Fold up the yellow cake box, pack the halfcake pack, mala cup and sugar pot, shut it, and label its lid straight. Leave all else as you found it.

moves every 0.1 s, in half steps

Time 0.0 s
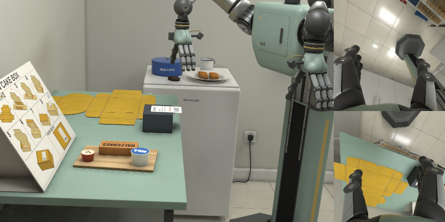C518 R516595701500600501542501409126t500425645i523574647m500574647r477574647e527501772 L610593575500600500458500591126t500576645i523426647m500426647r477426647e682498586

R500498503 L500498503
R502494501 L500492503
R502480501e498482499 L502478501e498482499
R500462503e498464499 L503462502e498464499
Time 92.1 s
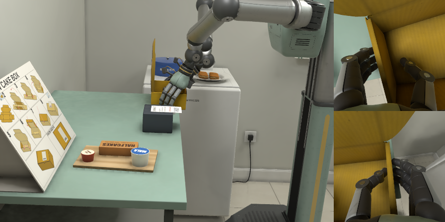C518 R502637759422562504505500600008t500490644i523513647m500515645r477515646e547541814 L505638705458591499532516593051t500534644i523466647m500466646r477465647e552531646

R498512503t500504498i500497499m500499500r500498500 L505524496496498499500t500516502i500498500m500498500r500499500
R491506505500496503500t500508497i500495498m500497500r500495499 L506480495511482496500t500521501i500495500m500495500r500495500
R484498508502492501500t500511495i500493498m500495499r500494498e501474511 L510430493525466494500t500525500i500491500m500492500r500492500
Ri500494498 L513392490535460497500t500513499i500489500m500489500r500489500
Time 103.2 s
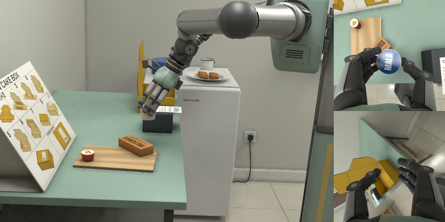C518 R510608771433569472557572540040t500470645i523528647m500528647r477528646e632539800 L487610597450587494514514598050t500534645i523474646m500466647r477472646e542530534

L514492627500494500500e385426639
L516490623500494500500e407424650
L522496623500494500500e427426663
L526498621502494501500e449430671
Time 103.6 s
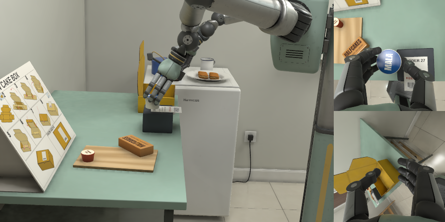C518 R510608771433569471557572540040t500470645i523528647m500528647r477528646e632539800 L490609625451587492509514599050t500534645i523474646m500466647r477472646e521513567

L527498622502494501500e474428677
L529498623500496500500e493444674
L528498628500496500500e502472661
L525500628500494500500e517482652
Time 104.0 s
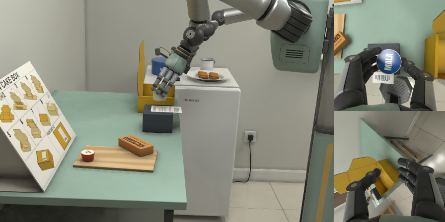C518 R511608771433569471557572540040t500470645i523528647m500528647r477528646e632539800 L496609653451586490505515599050t500534645i523474646m500466647r477472646e519502605

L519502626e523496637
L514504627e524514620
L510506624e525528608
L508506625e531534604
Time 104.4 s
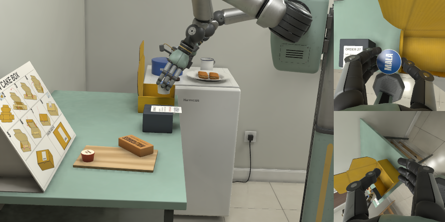C518 R510608771433569471557572540040t500470645i523528647m500528647r477528646e632539800 L500611681451587488503515599050t500534645i523474646m500466647r477472646e525504633

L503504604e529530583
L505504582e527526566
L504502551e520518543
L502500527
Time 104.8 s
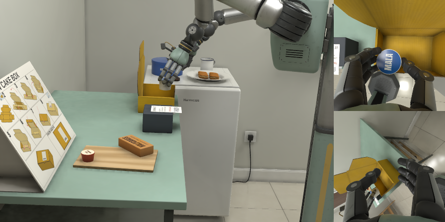C518 R510608771433569471557572540040t500470645i523528647m500528647r477528646e632539800 L501612700451587488503515599050t500534645i523474646m500466647r477472646e531509648

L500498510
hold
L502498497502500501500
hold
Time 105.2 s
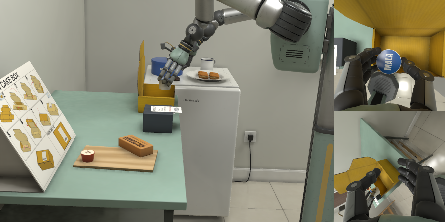C518 R510608771433569471557572540040t500470645i523528647m500528647r477528646e632539800 L501612702451587489503515599050t500534645i523474646m500466647r477472646e532509649

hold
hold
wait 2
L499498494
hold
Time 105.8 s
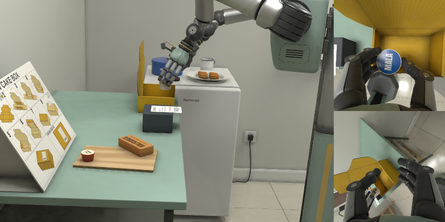C518 R510608771433569471557572540040t500470645i523528647m500528647r477528646e632539800 L500612702451586489503514599050t500534645i523474646m500466647r477472646e532509649

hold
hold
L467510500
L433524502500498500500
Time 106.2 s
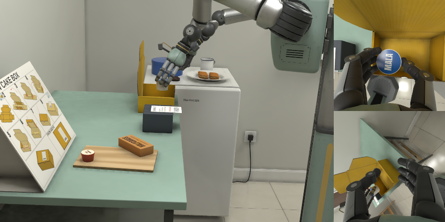C518 R511608771433569471557572540040t500470645i523528647m500528647r477528646e632539800 L495614702451586489503514599050t500534645i523474646m500466647r477472646e531510648

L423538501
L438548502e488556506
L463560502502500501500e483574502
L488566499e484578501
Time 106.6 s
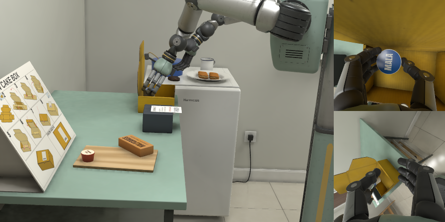C518 R510608771433569471557572540040t500470645i523528647m500528647r477528646e632539800 L484626703451587488502514599050t500534645i523474646m500466647r477472646e528523649

L501558496e492564504
L502544497t500494499m500509498r500500501e498548503
L502522497t500498500m500503500r500500501e499528502
Lt500501500i500499500m500499500r500500499
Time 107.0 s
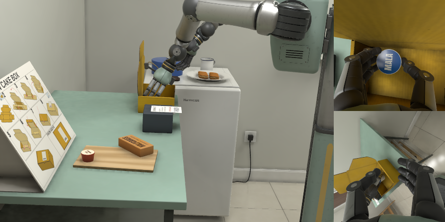C518 R510608771433569471557572540040t500470645i523528647m500528647r477528646e632539800 L484634703451586489502514599051t500534645i523474646m500466647r477471647e527533649

Lr500499499
L502498497t500501500i500498500m500499500
Lt500501500i500498500m500499500r500498500
Lt500503500i500496500m500497500r500497500
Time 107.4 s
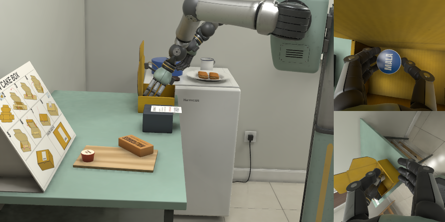C518 R510608771433569471557572540040t500470645i523528647m500528647r477528646e632539800 L484634703451586489502514599054t500536645i523472646m500464647r477470646e526533649

Lt500507500i500491501m500493500r500491501
Lt500507500i500488501r500490501
Lt500505500m500496500
Lm500500499
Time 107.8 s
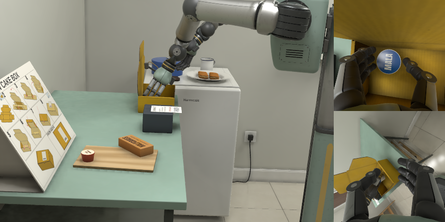C518 R510608771433569471557572540040t500470645i523528647m500528647r477528646e632539800 L484634703451586489502514599066t500542645i523461647m500458647r477461647e526532649

Lr500498500
L505492496m500501500
L525454497502500497500i500499500
L548412497502498494500
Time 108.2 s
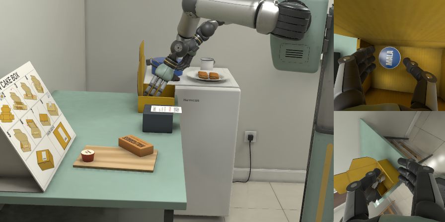C518 R510608771433569471557572540040t500470645i523528647m500528647r477528646e632539800 L487627703452587490502513599065t500542645i523460647m500459647r477460647e526529648

L564400486503498492500e501418478
L567410466505498494500e506402469
L549442427502500494500e496414444
L529474391500498493500t500502500i500498500m500499500r500498500e478444414
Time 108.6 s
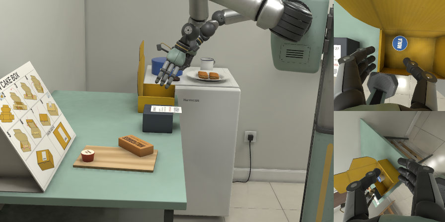C518 R511608771433568471557572540040t500470645i523528647m500528647r477528646e632539800 L499612692456589491503511599065t500542645i523459647m500459647r477460647e525510639

L510492376503498492500t500505500i500495500m500495500r500495500e468470394
L498496372503498492500t500506500i500494500r500494500
L491498377503498492500m500496500
L486498381503500492500i500498500
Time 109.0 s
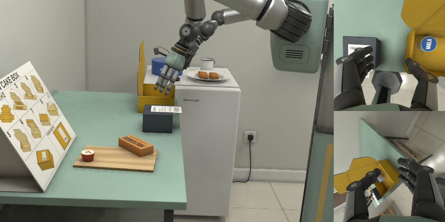C518 R510608771433569471557572540040t500470645i523528647m500528647r477528646e632539800 L497611665461592494502508600075t500547645i523454647m500455647r477454647e519505613

L483498378503500492500
L483500378502498494500e505498372
L483500378502498494500e517498377
L482500380503500492500e525514370
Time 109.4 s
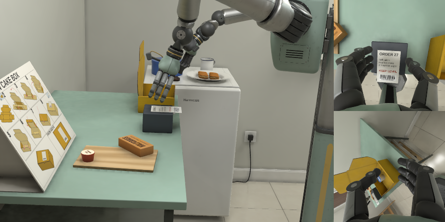C518 R510608771433569471557572540040t500470645i523528647m500528647r477528646e632539800 L493611639465594495502505600076t500548645i523454647m500454647r477454647e519504584

L482500380503500492500e530540359
L482500380502500494500e541544368
L481500377502498494500
L480500381502498494500e560544390
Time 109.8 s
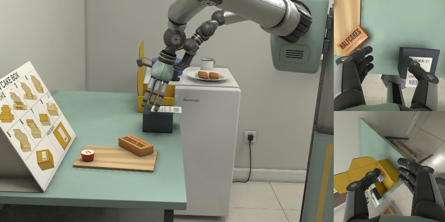C518 R510608771433569471557572540040t500470645i523528647m500528647r477528646e632539800 L488612612470595498501503600076t500548645i523454647m500454647r477454647e529512554

L475502385502500494500e560550405
L468510384502500494500e557548423
L455518392502498494500e544550443
L447522398502498494500
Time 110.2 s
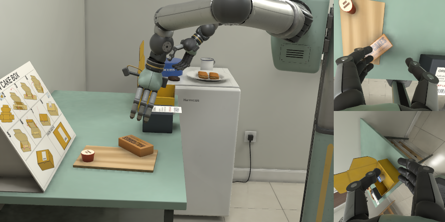C518 R511608771433569471557572540040t500470645i523528647m500528647r477528646e632539800 L479615588475597499501501600076t500548645i523454647m500454647r477454647e542523535

L448524407502500494500
L457518424502500497500
L472512445e505518494
L484506468500500500500e502512497
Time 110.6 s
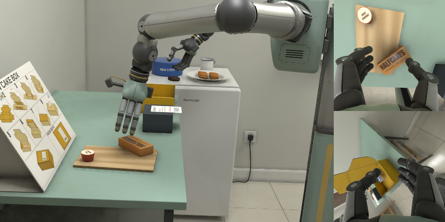C518 R510608771433569471557572540040t500470645i523528647m500528647r477528646e632539800 L471619573477597501501499600076t500548645i523454647m500454647r477454647e545528532

L495500486500500500500e495508504
Le495504504
hold
hold
hold
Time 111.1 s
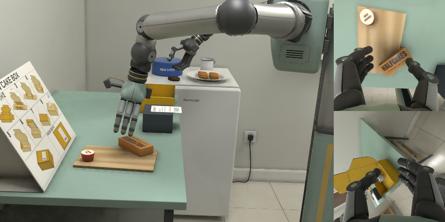C518 R510608771433569471557572540040t500470645i523528647m500528647r477528646e632539800 L470619572477597501501499600076t500548645i523454647m500454647r477454647e545529531

L501498498
L502500501500488500500t500499500i500501500r500501500
L505500506500466500500
L505498509500450500500
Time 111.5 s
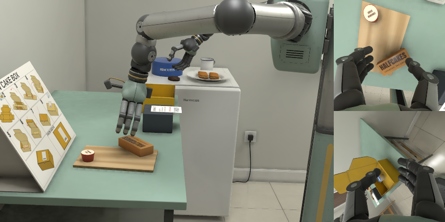C518 R510608771433569471557572540040t500470645i523528647m500528647r477528646e632539800 L470619572478597497484499599076t500548645i523454647m500454647r477454647e544529532

L505498509500444500500
L507500508500444500500e473488525
L505500509499446502500
L505498509499446502500
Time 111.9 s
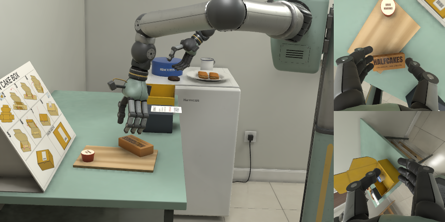C518 R510608771433569471557572540040t500470645i523528647m500528647r477528646e632539800 L471619574481597488445499583075t500547645i523455647m500454647r477454647e539527537

L505500509500446500500
L507500508500446500500
L504498508500446500500
L504500508500446500500e470490535
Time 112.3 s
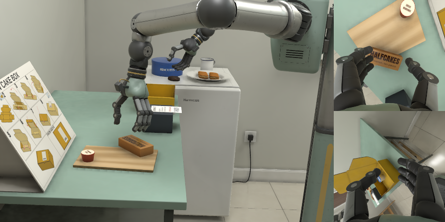C518 R510608771433569471557572540040t500470645i523528647m500528647r477528646e632539800 L472619576487597482416499554075t500547645i523455647m500454647r477454647e533527543

L505500506500446500500e471482538
L507498508499444502500e474482538
L507498508500446500500e475488536
L504498508500446500500e476486537
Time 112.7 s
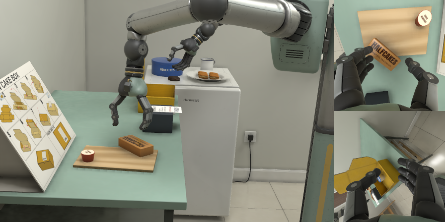C518 R510608771433569471557572540040t500470645i523528647m500528647r477528646e632539800 L473619578496597478401499515075t500547645i523455647m500454647r477454647e529524549

L504500505500444500500e478482539
L505500506500446500500
L505498506500446500500e484494528
L505500506500446500500e484488531
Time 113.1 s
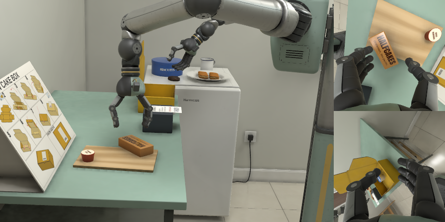C518 R510608771433569471557572540040t500470645i523528647m500528647r477528646e632539800 L474620580505597478403499474075t500547645i523455647m500454647r477454647e525521556

L505500506499444502500e485496526
L505498506499448502500e487506520
L504500505500454500500
L503500502500466500500
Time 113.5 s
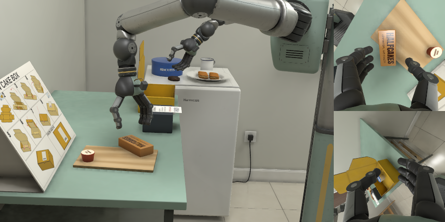C518 R510608771433569471557572540040t500470645i523528647m500528647r477528646e632539800 L474620581513597481420499440075t500547645i523455647m500454647r477454647e523521559

L504500501500478500500e494500511
L504498501500488500500
L503498500500496500500
hold
hold
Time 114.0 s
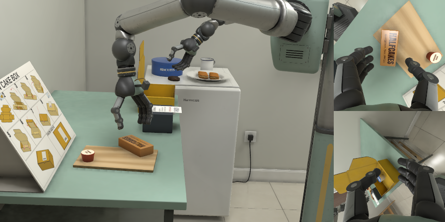C518 R510608771433569471557572540040t500470645i523528647m500528647r477528646e632539800 L475620582514597482425499434075t500547645i523455647m500454647r477454647e522521560

L501498498
hold
hold
L504498501
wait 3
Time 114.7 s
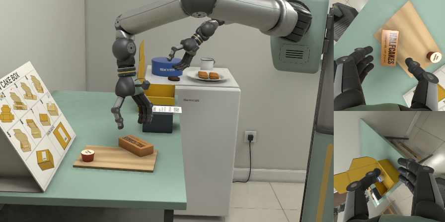C518 R510608771433569471557572540040t500470645i523528647m500528647r477528646e632539800 L475620582514597482425499434075t500547645i523455647m500454647r477454647e522521560

L506534495t500497500i500503500m500503500r500503500
L513568493500498500500t500498500i500501500m500501500r500501500
L512570491t500494500i500503500m500503500r500503500
L504552495t500498500
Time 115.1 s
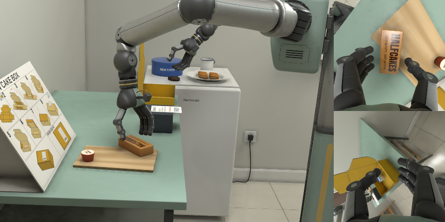C518 R510608771433569471557572540040t500470645i523528647m500528647r477528646e632539800 L476631581515597482425499434072t500545645i523456647m500456647r477456647e522527560

L501530498t500497500
L503508500t500501500
hold
Lt500498500i500502500m500501500r500502500
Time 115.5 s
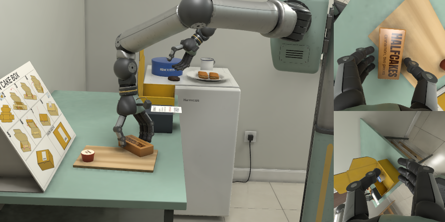C518 R510608771433569471557572540040t500470645i523528647m500528647r477528646e632539800 L476635581515597482425499434069t500544645i523458647m500457647r477457647e521529561

Lt500495500i500505500m500505500r500505500
hold
Lt500495500i500505500m500505500r500505500
Lt500495500i500505500m500505500r500505500
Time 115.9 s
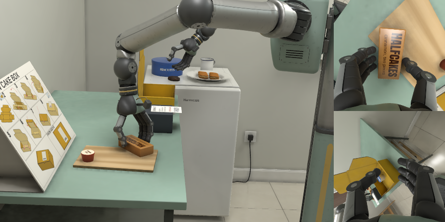C518 R510608771433569471557572540040t500470645i523528647m500528647r477528646e632539800 L476635581514597482425499434059t500539645i523463647m500462647r477463647e521529561

Lt500495500i500505500m500505500r500505500
Lt500495500i500505500m500505500r500505500
Lt500495500i500505500m500505500r500505500
Lt500501500i500501500m500506500r500501500
Lt500498500i500501500m500501500r500501500
Lt500494499i500502499m500502499r500502499
Lt500489498i500504499m500502499r500504499
L503496500i500505499m500504499
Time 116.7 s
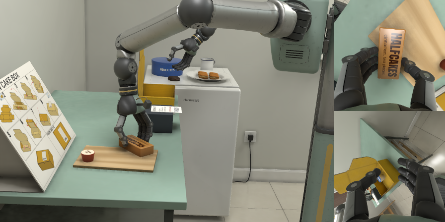C518 R510608771433569471557572540040t500470645i523528647m500528647r477528646e632539800 L476635581514597482425499434051t500535645i523467647m500467647r477467647e521529561

L503482500r500505499
L501462498m500505499e503480500
L501446498e506468499
L503440500
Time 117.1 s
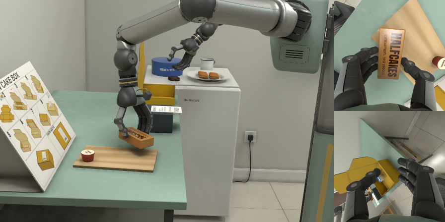C518 R510608771433569471557572540040t500470645i523528647m500528647r477528646e632539800 L476626581514597482425499434050t500535645i523467647m500467647r477467646e522524559

L503454500
L501470498
L500484500
hold
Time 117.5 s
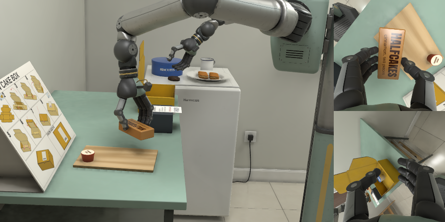C518 R510608771433569471557572540040t500470645i523528647m500528647r477528646e632539800 L476621581514597482425499434050t500535645i523467647m500467647r477467646e523521559

hold
hold
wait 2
L518484526502524501500
L531468554502550501500
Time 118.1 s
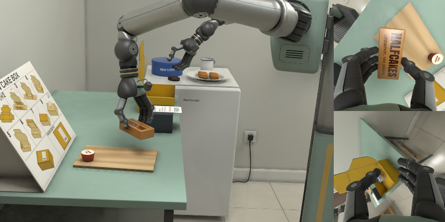C518 R510608771433569471557572540040t500470645i523528647m500528647r477528646e632539800 L477620583513597482421499439050t500535645i523467647m500467647r477467646e524520558

L533464568500558503500
L531472572500558503500e496460528
L525480572502558501500e492456540
L522486573502556501500e491466541
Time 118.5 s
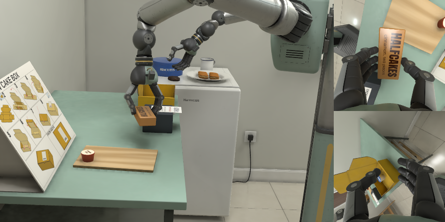C518 R511608771433569471557572540040t500470645i523528647m500528647r477528646e632539800 L484614599502598479402497480050t500535645i523467647m500467647r477467646e524512563

L518490575502556501500
L517492576502558501500
L518492575502558501500
L521492577502558501500
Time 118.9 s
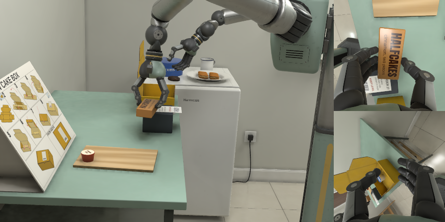C518 R510608771433569471557572540040t500470645i523528647m500528647r477528646e632539800 L487612616492598481403496524050t500535645i523467647m500467647r477467646e522508571

L523494576502556501500
L524496574502556501500
L527496574502558501500
L531496572502558501500
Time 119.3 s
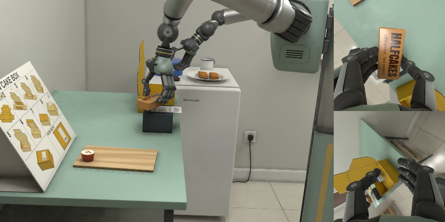C518 R510608771433569471557572540040t500470645i523528647m500528647r477528646e632539800 L492611633483598487422495563050t500535645i523467647m500467647r477467646e520506580

L535498570503558502500
L536498568504556501500
L536498568502558501500
L537500566502558501500
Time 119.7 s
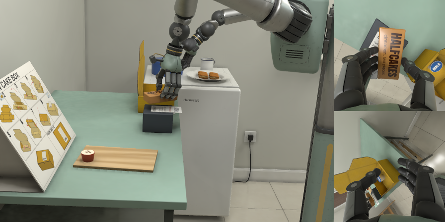C518 R510608771433569471557572540040t500470645i523528647m500528647r477528646e632539800 L500611649478598497457493590050t500535645i523467647m500467647r477467646e519504588

L536500568502556501500
L531500572502554501500
L526502584502544501500e497500566
L523502598502530501500e498502587
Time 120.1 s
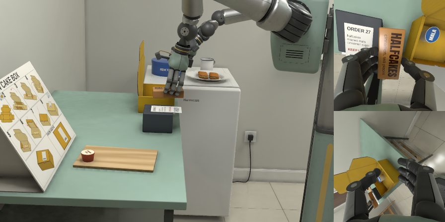C518 R510608771433569471557572540040t500470645i523528647m500528647r477528646e632539800 L507612666478597506495493600050t500535645i523467647m500467647r477467646e518504599

L515504615502516501500e503510608
L506506626
L501506630
L495506628
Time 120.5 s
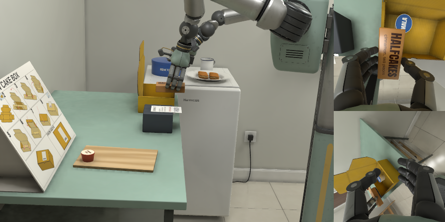C518 R510608771433569471557572540040t500470645i523528647m500528647r477528646e632539800 L508613694478597508502493600050t500535645i523467647m500467647r477467646e520507623

L474506622
L453506610
L447504583
L452504556
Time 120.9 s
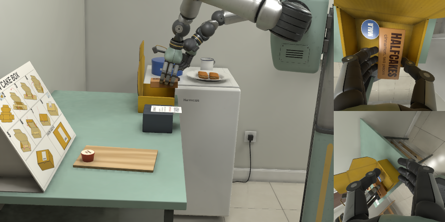C518 R510608771433569471557572540040t500470645i523528647m500528647r477528646e632539800 L501615718478597507502493600050t500535645i523467647m500467647r477467646e527515645

L464502533
L479498517
L492496504
L498498499
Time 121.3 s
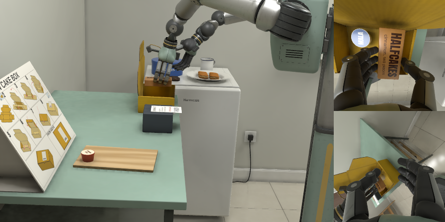C518 R510608771433569471557572540040t500470645i523528647m500528647r477528646e632539800 L495616724478597508502492600050t500535645i523467647m500467647r477467646e530518651

hold
hold
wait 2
L502498494
hold
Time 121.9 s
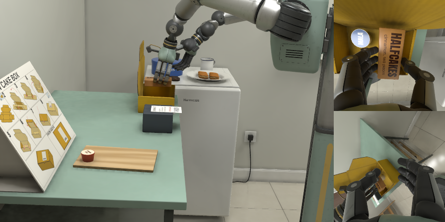C518 R510608771433569471557572540040t500470645i523528647m500528647r477528646e632539800 L495616724478597508502492600050t500535645i523467647m500467647r477467646e530518650

L501498496
hold
hold
hold
L504532498
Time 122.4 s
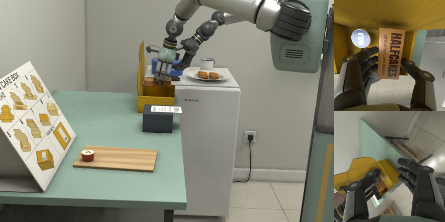C518 R510608771433569471557572540040t500470645i523528647m500528647r477528646e632539800 L495616724478597508502492600050t500535645i523467647m500467647r477467646e530518650

L505566496e496556512
L505576496500502500500e496564512
L500566497e502554514
L501552498e501546508
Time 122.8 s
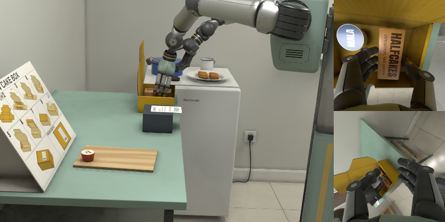C518 R510608771433569471557572540040t500470645i523528647m500528647r477528646e632539800 L495631724478597508502493600050t500535645i523467647m500467647r477467646e529529652

L505538496t500493499m500503500r500503500e499546504
L502518497t500498500i500501500m500501500r500501500
L501504496t500501500i500499500m500499500r500499500
hold
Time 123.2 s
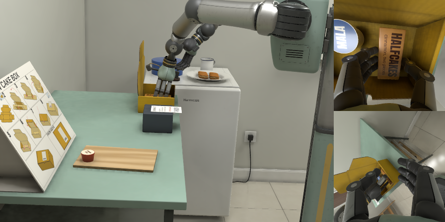C518 R511608771433569471557572540040t500470645i523528647m500528647r477528646e632539800 L495636724478597508502492600052t500537645i523467647m500467647r477467646e529535652

Li500498500m500499500r500499500
Lt500501500m500498500r500499500
Lt500503500i500496500m500497500r500497500
L502496497t500506500i500493500m500493500r500494500
